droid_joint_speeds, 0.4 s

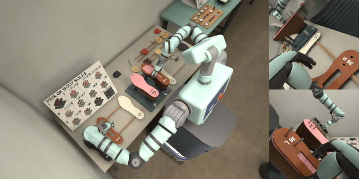R joints 88 49 -58 129 107 -75 27, 362 16 176, 4 0 -100, -2 100 0, 55, tips 13 5 105, 17 71 105, 4 74 105. L joints 1 71 22 87 154 -126 -48, 355 505 67, 0 -1 -100, -1 100 -1, 63, tips 13 -1 105, 18 -77 105, 3 -77 105. Torso joints 163. Base. Camera 32 600 1158, 32 -35 -88, -74 -67 -1

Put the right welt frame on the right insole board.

[0.00, 0.00, 0.00, 0.00, 0.00, 0.00, 0.00, 0.21, 0.000, -0.009, 0.000, -0.001, 0.013, 0.000, 0.000, 0.007, 0.000, 0.00, 0.00, 0.00, 0.00, 0.00, 0.00, 0.00, 0.22, 0.000, 0.000, 0.000, 0.000, 0.000, 0.000, 0.000, 0.000, 0.000, 0.000, 0.000, 0.000, 0.000]
